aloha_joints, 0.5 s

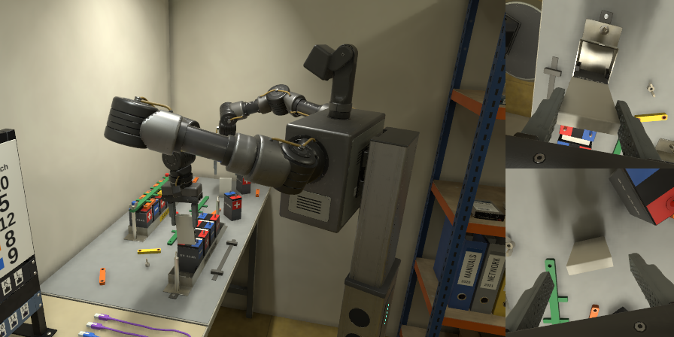R joints 100 22 -128 58 -64 25 6, 658 -327 126, 0 0 -100, -84 -55 0, 85. L joints 113 41 -114 131 -71 11 107, 402 263 195, -7 -2 -100, 94 33 -7, 56. Torso joints 775. Base. Camera -294 1071 749, 47 -82 -33, -86 -52 5
[1.966, 0.716, -1.993, 2.282, -1.245, 0.190, 1.865, 0.51, 1.740, 0.381, -2.237, 1.015, -1.116, 0.441, 0.105, 0.77, 0.775, 0.000, 0.000, 0.000]

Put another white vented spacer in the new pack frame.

[1.884, 0.702, -2.045, 2.249, -1.201, 0.089, 1.826, 0.48, 1.722, 0.376, -2.240, 1.000, -1.105, 0.438, 0.101, 0.77, 0.775, 0.000, 0.000, 0.000]
